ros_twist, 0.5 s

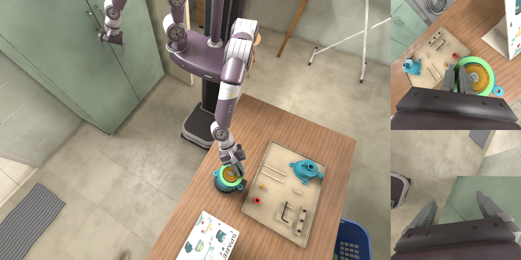R 324 -431 353, 32 -29 -90, 54 -73 42, 94. L 534 437 237, 24 65 -73, 61 -68 -41, 13. Base. Camera 777 379 1004, -37 -25 -89, -50 86 -3

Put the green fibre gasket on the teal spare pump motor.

right_twist: {linear: {x: 0.001, y: 0.000, z: 0.000}, angular: {x: 0.00, y: 0.00, z: 0.00}}
right_gripper: {position: 0.094}
left_twist: {linear: {x: -0.024, y: 0.029, z: -0.022}, angular: {x: -0.22, y: -0.19, z: 0.00}}
left_gripper: {position: 0.000}
cmd_vel: {linear: {x: 0.000, y: 0.000}, angular: {z: 0.000}}
